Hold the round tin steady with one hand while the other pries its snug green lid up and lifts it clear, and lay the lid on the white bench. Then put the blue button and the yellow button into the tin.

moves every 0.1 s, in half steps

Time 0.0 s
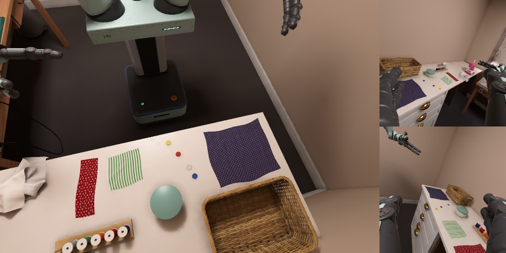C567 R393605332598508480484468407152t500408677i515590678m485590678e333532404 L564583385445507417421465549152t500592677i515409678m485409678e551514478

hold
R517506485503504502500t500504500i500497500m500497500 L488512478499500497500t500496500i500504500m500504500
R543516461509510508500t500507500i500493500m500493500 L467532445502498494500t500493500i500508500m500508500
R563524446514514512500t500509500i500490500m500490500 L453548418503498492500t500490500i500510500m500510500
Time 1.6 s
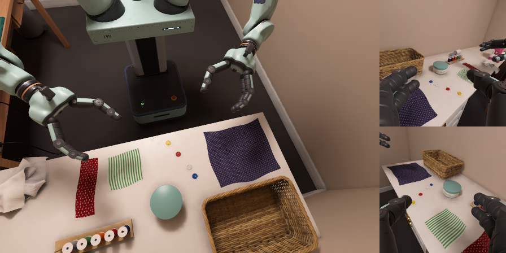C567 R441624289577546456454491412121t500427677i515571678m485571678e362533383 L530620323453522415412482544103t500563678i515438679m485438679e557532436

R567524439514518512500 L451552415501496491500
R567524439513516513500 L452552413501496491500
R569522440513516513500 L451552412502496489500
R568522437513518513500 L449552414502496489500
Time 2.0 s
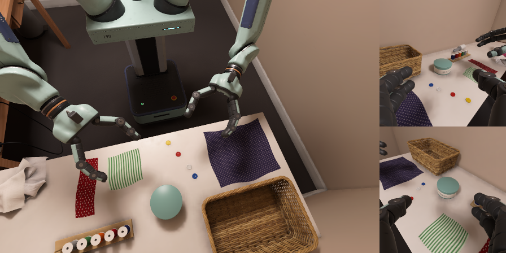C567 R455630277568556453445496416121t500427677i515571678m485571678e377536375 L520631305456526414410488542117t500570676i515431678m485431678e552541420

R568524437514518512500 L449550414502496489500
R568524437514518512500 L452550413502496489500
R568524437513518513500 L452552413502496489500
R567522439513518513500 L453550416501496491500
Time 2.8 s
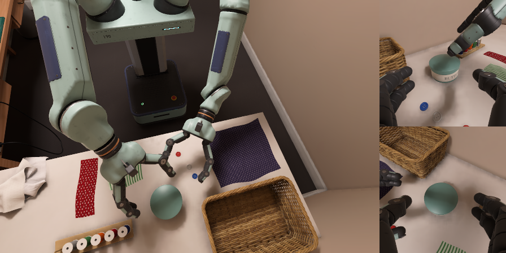C567 R480639253547574453429500429121t500427677i515571678m485571678e425557369 L502651272462533414408498539117t500571676i515431678m485431678e533563395

R538512468506510506500 L474526452499496494500
R525510481504506505500 L484516470501498496500
R508504491 L493506488
hold
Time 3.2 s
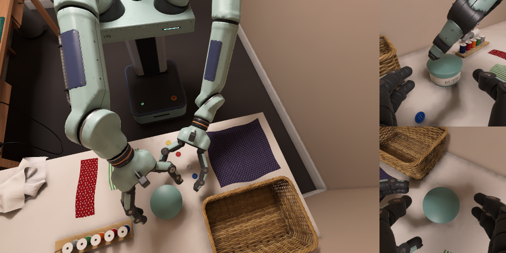C567 R484641250544577453427500432121t500427677i515571678m485571678e432568367 L498654267464534413408500538117t500571676i515431678m485431678e528569391

L502498501
hold
R504514498 L496510488
R509536494 L482526466
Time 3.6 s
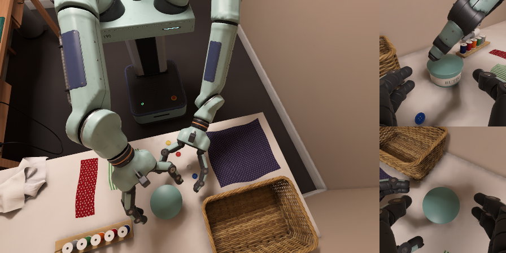C567 R485643250544577453427500432121t500427677i515571678m485571678e432569366 L498655265464534413408500538117t500571676i515431678m485431678e528570391

R513558487 L474540449
R514564486 L472544445
R511554491 L476536453
R508540496 L481526463
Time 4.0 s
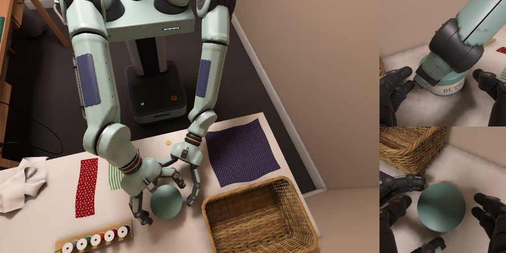C567 R487655247543577453427500432121t500427677i515571678m485571678e432580363 L493664254464535413408500538117t500571676i515431678m485431678e522584385

R504532498 L488518471
R500530500 L491516474
R500522500 L492512480
L494506491
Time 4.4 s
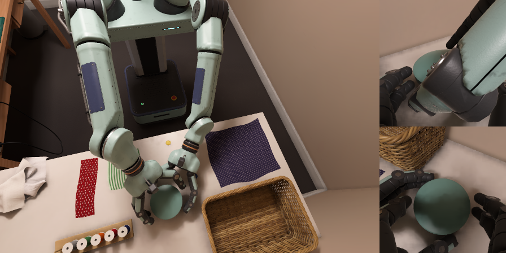C567 R487660247544577453427500432121t500427677i515571678m485571678e432584362 L491667250464534413408500538117t500571676i515431678m485431678e519593384

hold
hold
hold
Rt500504500i500499500m500499500 Lt500495500i500502500m500502500
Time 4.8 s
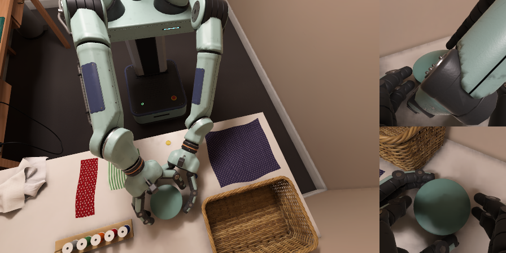C567 R487660247544577453427500432121t500427677i515571678m485571678e432584362 L491667250464534413408500538117t500570676i515431678m485431678e519593384

Rt500508500i500495500m500495500 Lt500491500i500506500m500506500
Rt500510500i500492500m500492500 Lt500489500i500509500m500509500
Rt500509500i500490500m500490500 Lt500491500i500511500m500511500
Rt500500501i500498500m500498500 Lt500497500i500511500m500511500
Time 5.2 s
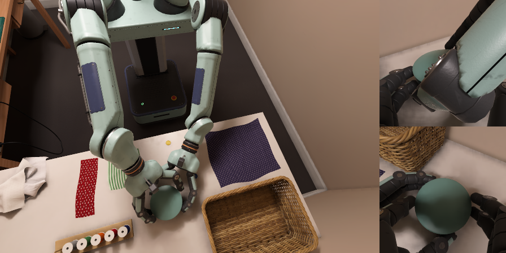C567 R487660247544577453427500432104t500437677i515563678m485563678e432584362 L491667250464534413408500538098t500560676i515439678m485441678e519593384

Rt500514501i500489501m500489501 Lt500503501i500503501m500503501
Rt500533498i500475500m500475500 Lt500487500i500514500m500511500
Rt500546492i500464497m500464497 Lt500466497i500527498m500524498
Lt500453491i500537495m500533495
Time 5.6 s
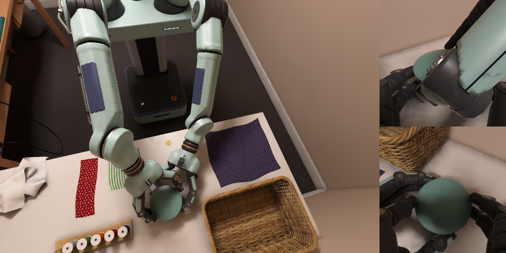C567 R487660247544577453427500432099t500439677i515561679m485561679e432584362 L491667250464534413408500538093t500559677i515442678m485447678e519593384

Rt500549489i500460495m500461495 Li500537495
Rt500545491i500463496m500464496 Lt500450487i500544492m500538492
R499496502502500497500t500539493i500467496m500468496 L501502498i500543492m500539492
R499496502506500494500t500532496i500472498m500473498 Lt500453489i500538493
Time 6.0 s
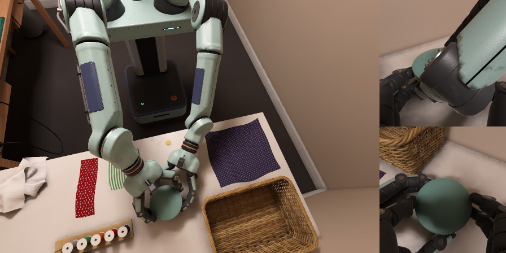C567 R487659247545576453426502433098t500440677i515561678m485560679e432584362 L491667250464534413408500538089t500557676i515445678m485447678e519593384

R497494501506500494500t500526497i500477498m500478498 L500504500t500456490i500536494m500537493
R497492501505500496500t500521498i500481499m500483499 L500506500t500458492i500534495m500535494
R500486500t500514500i500486500m500488500 L500508500t500459492i500533495m500534494
R500484500t500512500i500488500m500490500 Lt500460492i500532495m500533494
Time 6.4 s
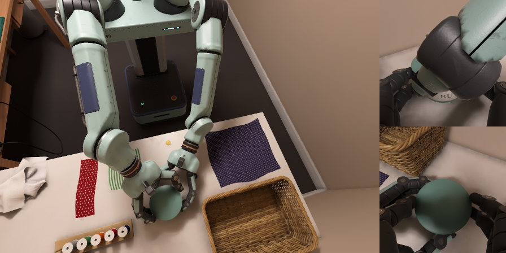C567 R487657247546577455426506433099t500439677i515561678m485560678e430585361 L490667250464534413408500538089t500557676i515445678m485447678e519593384

R500480500498498503500 Lt500461493i500531495m500532495
R498474499495498504500t500515499i500486500m500489500
R495470497494500506500t500518499i500484500m500487500 L503506499t500462493
R490470493t500520499i500483500m500486500 L502502501
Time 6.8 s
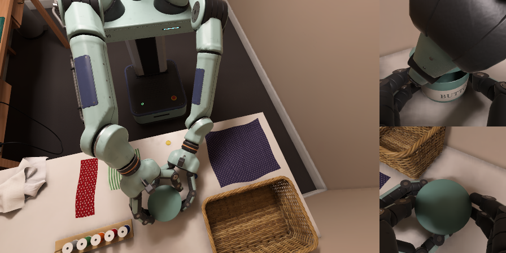C567 R486652247544576453426501432100t500438677i515561678m485560678e431581362 L491667250464534413408500538089t500557676i515445678m485447678e519593384

R494480494498500503500t500521499i500482500m500485500
hold
hold
R500498500 L500502500
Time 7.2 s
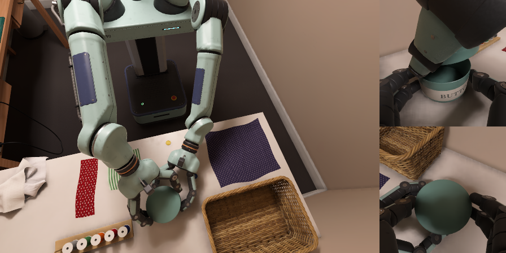C567 R486651246544577453426500432099t500439677i515561678m485559678e431580363 L491667250464534413408500538089t500557676i515445678m485447678e519593384

Rm500486500
Lt500480499i500516499m500516499
R500496500 Lt500501500i500501500m500501500
R500492500 L500500500i500499500m500499500
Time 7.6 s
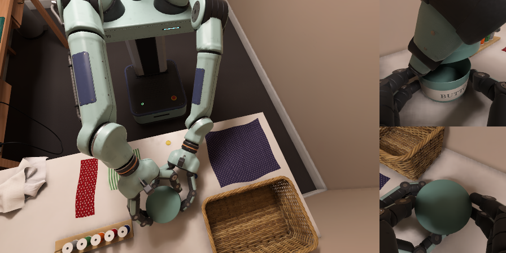C567 R486650246544577453427500432099t500439677i515561678m485559678e431580363 L491667250464534413408500538093t500560676i515444678m485446678e519593384

R500488500 L500498500
R500490500 Lt500499500i500499500m500499500
R500490500 L500496500t500501500
R500490500 L506486513t500504500i500496500m500495500
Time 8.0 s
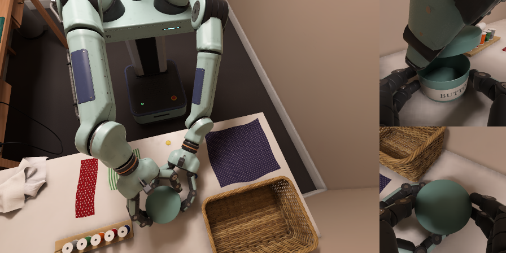C567 R486648246544577453427500432099t500439677i515561678m485559678e431579363 L491667250464535413408500538095t500561676i515442678m485444678e519593384

R500490500 L516472537t500508500i500491500m500490500
R499490502 L528462555t500510500i500489500m500488500
R499490502 L539460560503498499500m500491500
R498490506 L553460557506496499500e545422530
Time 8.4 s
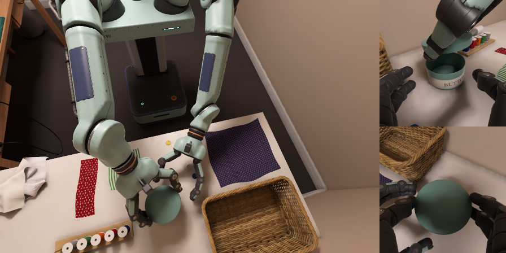C567 R486646246544577453427500432099t500439677i515561678m485559678e431578363 L497659261466535413407500537117t500571676i515431678m485432678e525578387

R493488524502498501500 L570462547509494497500
R490486544502496504500e514430526 L585466538514494497500
R491486554502494504500 L588466530517492497500
R488488557502492504500 L583472527518490495500
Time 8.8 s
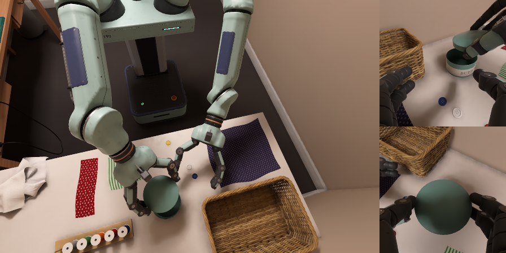C567 R484644255544578455429499430099t500439677i515561678m485559678e432566368 L515652269472544415405499531118t500571676i515431678m485431678e534565395

R485492569505492503500 L559478520519488493500
R482496582507492504500 L539484514522486493500
R486508572506490506500 L521490509522486493500
R488522550506492506500 L518492505519486493500e533500515
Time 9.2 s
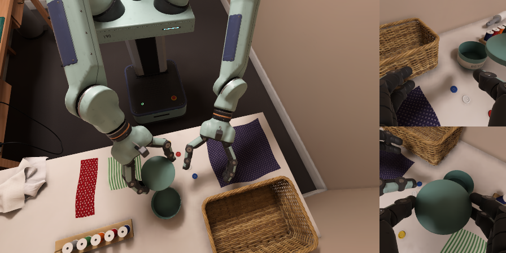C567 R481644270544580460433499425099t500439677i515561678m485559678e430550375 L522650272482557420402500522118t500571676i515431678m485431678e537558399

R494532534505492503500 L514496500516488494500e553518518
R494540530505492503500 L519492501515488496500
R494566527506492506500 L517488507521486494500
R494588520506490506500 L517488507527482492500
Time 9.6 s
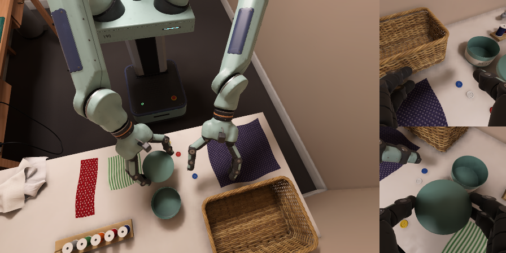C567 R479655276543583465438500422099t500439677i515561678m485559678e429550374 L527648272492568427401501512118t500571676i515431678m485431678e546562402

R496578509 L521492504530482491500e493516488
R497550501 L521494504532482492500e481516482
R499528502 L523490508530480491500e466514475
R501520503 L519488508527482492500
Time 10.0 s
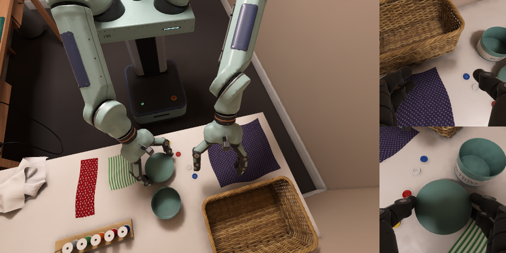C567 R479666277543584467439500420099t500439677i515561678m485559678e428556370 L532647274505582443400506499118t500571676i515431678m485431678e542564399

R500516500 L509494504516488494500
R501510498 L504498501507496497500
hold
hold
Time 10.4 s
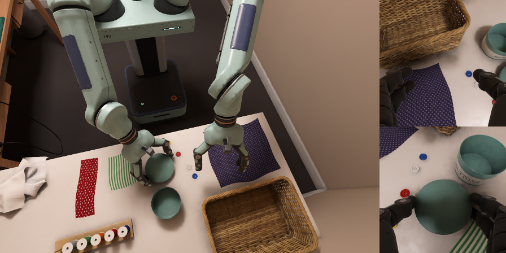C567 R479667277543584466439499421099t500439677i515561678m485559678e428558370 L533646275508585448400507496118t500571676i515431678m485431678e539566396

hold
hold
Rt500514500i500488500m500491500 L486506496501502498500t500494501i500501500m500501500
R500502500t500504500i500497500m500497500 L474514492503504499500t500491501i500505500m500505500
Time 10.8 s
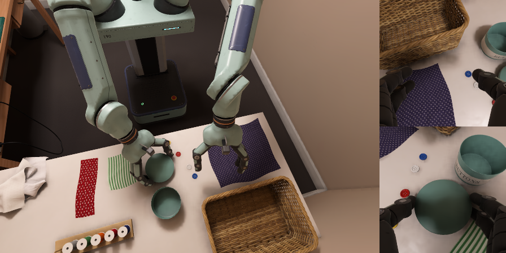C567 R479667277543584466439499421100t500438677i515562678m485560678e428557370 L531647274508585448400508497114t500568677i515431678m485432678e538566396

R500500500t500499500i500501500m500500501 L466518489503506499500t500489500i500508500m500508500
R498496499m500501500 L467516488504506498500t500491500i500510500m500510500
R499486502i500501500 L466514489504504498500i500511500m500511500
R498472499t500499500i500501500m500501500 L466516489503504499500t500496500i500511500m500511500
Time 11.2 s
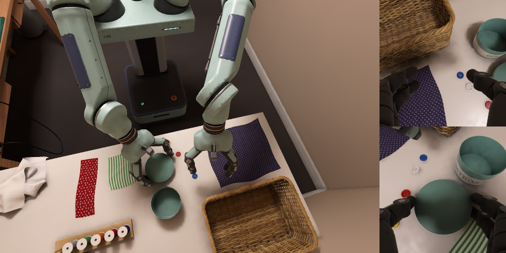C567 R479665277543584467439500421104t500436677i515564678m485561678e428557370 L524651272507586450400509501092t500558677i515443678m485444678e534570392

R500452500t500497500i500503500m500503500e511476517 L468516491503506499500t500496500i500511500m500511500
R499440502500502500500t500493500i500507500m500508500e511466524 L468516491504506501500t500494500i500511500m500511500
R482448509501512503500t500493500 L468516491504506501500t500493500i500512500m500512500
R460466517501524503500t500496500i500503500 L468516491503506499500t500492500i500512500m500512500
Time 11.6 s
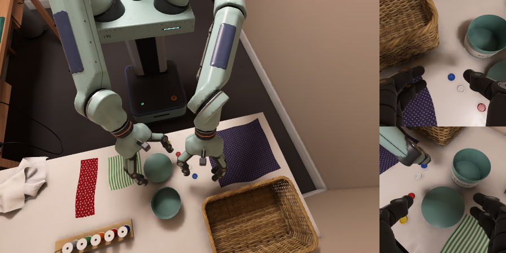C567 R476655278541584464435499424117t500429677i515570678m485568678e429550374 L517654270505588452401508506071t500551677i515457678m485458678e529575389

R450476522501532503500t500499500 L468514491503506499500t500491500i500512500m500512500
R450476522501534503500i500499500 L468516491503504499500t500490500i500511500m500512500
R450476522499534504500 L468516491503504499500t500489500i500511500m500511500
R450476522499532504500 L469516492503506499500t500489500i500511500m500511500
